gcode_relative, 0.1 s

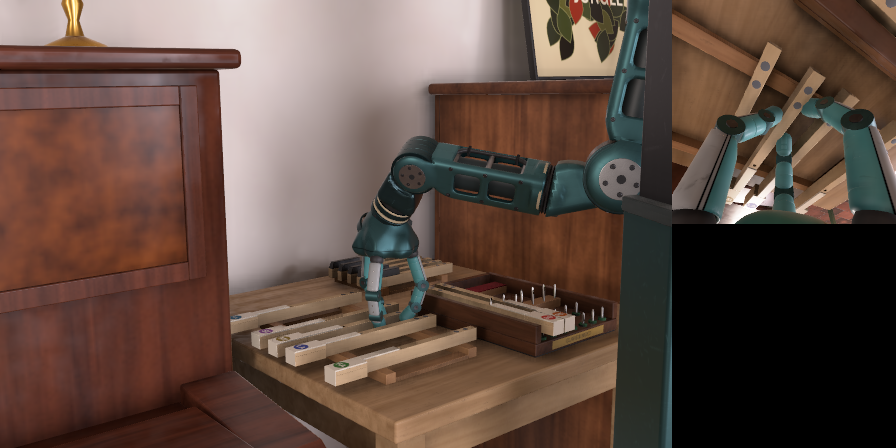R 263 324 35, 0 0 -100, -84 -54 0, 29, tips 0 -11 154, 25 14 154, -25 14 153. Base. Camera -845 481 371, 98 -7 -17, -8 -100 -2

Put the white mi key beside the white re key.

G91 G1 X0.0 Y0.0 Z0.0 A0.0 B0.0 C0.0 S13.3
M100 (thumb) 0.0 2.1 -1.9
